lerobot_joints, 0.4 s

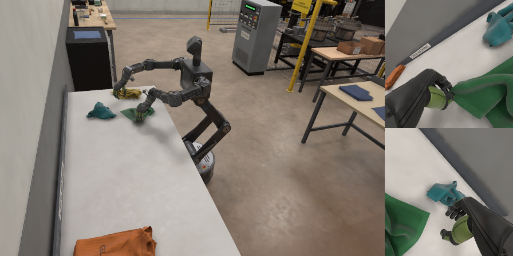R joints 79 30 -72 81 60 -74 35, 608 -121 937, -9 -2 -100, 96 25 -9, 35, tips 14 22 124, 21 72 126, 4 72 125, -13 73 122, -27 74 110. L joints 94 34 -109 113 46 -87 111, 503 146 883, 8 4 -100, -91 -41 -8, 1, tips 18 -43 122, 22 -60 126, 4 -58 125, -12 -54 122, -28 -55 109. Torso joints 384. Base. Camera 803 1807 2001, -33 -75 -58, -93 35 8
{"right_j1.pos": 78.7, "right_j2.pos": 30.2, "right_j3.pos": -71.9, "right_j4.pos": 81.5, "right_j5.pos": 60.5, "right_j6.pos": -74.0, "right_j7.pos": 35.3, "right_grip.pos": 37, "right_thumb_x.pos": 14.5, "right_thumb_y.pos": 21.8, "right_thumb_z.pos": 124.3, "right_index_x.pos": 21.2, "right_index_y.pos": 71.7, "right_index_z.pos": 125.5, "right_middle_x.pos": 3.8, "right_middle_y.pos": 72.0, "right_middle_z.pos": 125.3, "right_ring_x.pos": -12.5, "right_ring_y.pos": 72.9, "right_ring_z.pos": 122.1, "right_little_x.pos": -27.3, "right_little_y.pos": 74.1, "right_little_z.pos": 109.6, "left_j1.pos": 94.1, "left_j2.pos": 33.8, "left_j3.pos": -109.0, "left_j4.pos": 113.3, "left_j5.pos": 45.9, "left_j6.pos": -86.7, "left_j7.pos": 111.2, "left_grip.pos": 1, "left_thumb_x.pos": 18.4, "left_thumb_y.pos": -43.2, "left_thumb_z.pos": 122.2, "left_index_x.pos": 21.6, "left_index_y.pos": -60.0, "left_index_z.pos": 125.5, "left_middle_x.pos": 4.3, "left_middle_y.pos": -57.6, "left_middle_z.pos": 124.6, "left_ring_x.pos": -12.1, "left_ring_y.pos": -53.6, "left_ring_z.pos": 122.0, "left_little_x.pos": -27.7, "left_little_y.pos": -55.4, "left_little_z.pos": 109.4, "t1.pos": 384.0, "forward.pos": 0.0, "left.pos": 0.0, "turn_left.pos": 0.0}

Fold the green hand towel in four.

{"right_j1.pos": 76.6, "right_j2.pos": 27.2, "right_j3.pos": -73.9, "right_j4.pos": 79.8, "right_j5.pos": 59.8, "right_j6.pos": -69.4, "right_j7.pos": 32.4, "right_grip.pos": 36, "right_thumb_x.pos": 14.7, "right_thumb_y.pos": 22.2, "right_thumb_z.pos": 124.4, "right_index_x.pos": 21.1, "right_index_y.pos": 70.9, "right_index_z.pos": 125.5, "right_middle_x.pos": 3.9, "right_middle_y.pos": 72.1, "right_middle_z.pos": 125.2, "right_ring_x.pos": -12.5, "right_ring_y.pos": 73.0, "right_ring_z.pos": 122.0, "right_little_x.pos": -27.2, "right_little_y.pos": 74.3, "right_little_z.pos": 109.6, "left_j1.pos": 93.9, "left_j2.pos": 33.8, "left_j3.pos": -109.2, "left_j4.pos": 113.2, "left_j5.pos": 45.7, "left_j6.pos": -86.6, "left_j7.pos": 111.4, "left_grip.pos": 0, "left_thumb_x.pos": 17.2, "left_thumb_y.pos": -54.6, "left_thumb_z.pos": 117.6, "left_index_x.pos": 20.3, "left_index_y.pos": -48.7, "left_index_z.pos": 121.2, "left_middle_x.pos": 4.5, "left_middle_y.pos": -54.3, "left_middle_z.pos": 123.0, "left_ring_x.pos": -12.1, "left_ring_y.pos": -54.3, "left_ring_z.pos": 122.0, "left_little_x.pos": -27.6, "left_little_y.pos": -56.3, "left_little_z.pos": 109.4, "t1.pos": 385.8, "forward.pos": 0.0, "left.pos": 0.0, "turn_left.pos": 0.0}
